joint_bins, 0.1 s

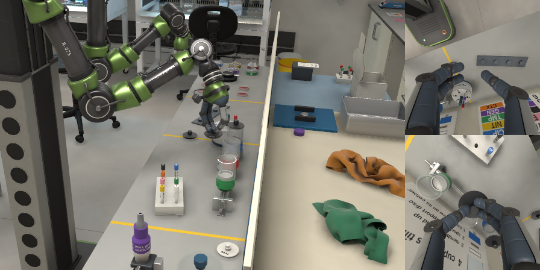R joints -27 14 104 -36 -97 -126, 535 -56 1031, 0 0 -100, -79 61 1, 7, tips 0 -12 145, 12 11 146, -12 13 146. L joints 29 -12 140 -23 -94 -152, 333 412 1063, 0 1 -100, 40 92 1, 29, tips 0 24 146, 12 -23 146, -12 -22 146. Torso joints 737. Base. Camera 707 -1334 1622, -14 89 -43, 98 18 3

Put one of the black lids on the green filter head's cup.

136 132 125 131 131 121 0 128 128 128 128 128 128 128 128 128 128 128 128 128 128 128 60 128 128 128 128 128 128 128 128 128 128 128 128 128
